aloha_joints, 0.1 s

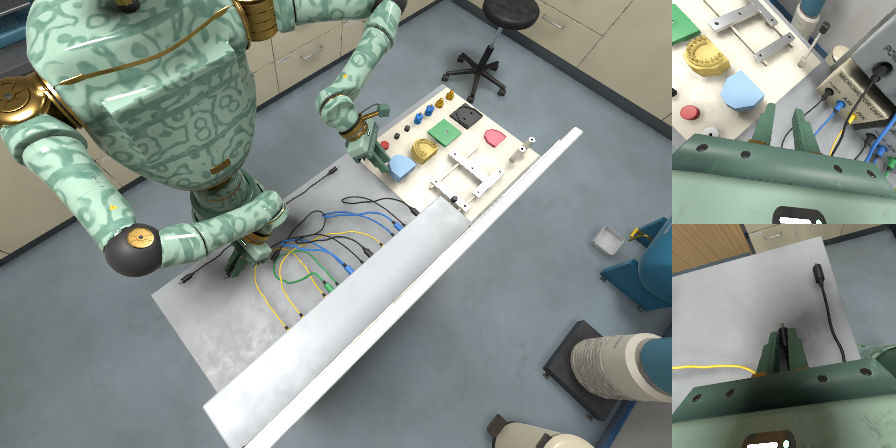R joints 85 4 -120 92 128 -135 53, 377 -141 21, 4 -72 -69, -100 -4 -1, 12. L joints 100 64 -118 136 63 -104 -27, 443 330 141, 61 34 -71, 57 -81 10, 25. Torso joints 367. Base. Camera 718 -127 855, -29 31 -91, 67 75 4
[1.740, 1.125, -2.055, 2.379, 1.099, -1.823, -0.473, 0.23, 1.480, 0.073, -2.096, 1.608, 2.237, -2.364, 0.921, 0.11, 0.367, 0.000, 0.000, 0.000]

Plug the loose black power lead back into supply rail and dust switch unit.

[1.741, 1.124, -2.055, 2.380, 1.101, -1.825, -0.471, 0.23, 1.539, 0.130, -2.109, 1.709, 2.288, -2.377, 0.971, 0.00, 0.367, 0.000, 0.000, 0.000]
